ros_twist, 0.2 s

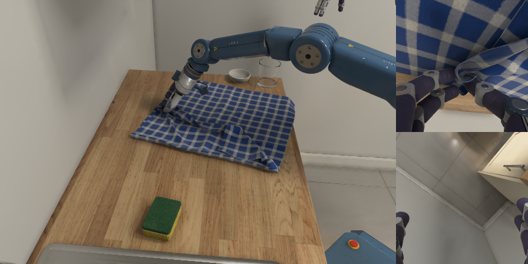R 693 -256 228, -2 7 -100, 5 100 7, 126, tips 0 -75 146, 12 74 147, -12 74 147. L 777 490 29, 37 38 -85, -75 66 -3, 8, tips 0 12 145, 12 -16 146, -12 -10 147. Camera -14 1048 646, 60 -53 -60, -65 -76 2

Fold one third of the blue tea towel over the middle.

right_twist: {linear: {x: 0.000, y: 0.000, z: 0.000}, angular: {x: 0.00, y: 0.00, z: 0.00}}
right_gripper: {position: 0.126}
right_thumb: {thumb_x: 0.000, thumb_y: 0.000, thumb_z: 0.000}
right_index: {index_x: 0.000, index_y: 0.000, index_z: 0.000}
right_middle: {middle_x: 0.000, middle_y: 0.000, middle_z: 0.000}
left_twist: {linear: {x: -0.001, y: -0.001, z: -0.002}, angular: {x: 0.00, y: 0.00, z: 0.00}}
left_gripper: {position: 0.035}
left_thumb: {thumb_x: 0.000, thumb_y: 0.022, thumb_z: 0.000}
left_index: {index_x: 0.000, index_y: -0.011, index_z: 0.000}
left_middle: {middle_x: 0.000, middle_y: -0.020, middle_z: -0.001}
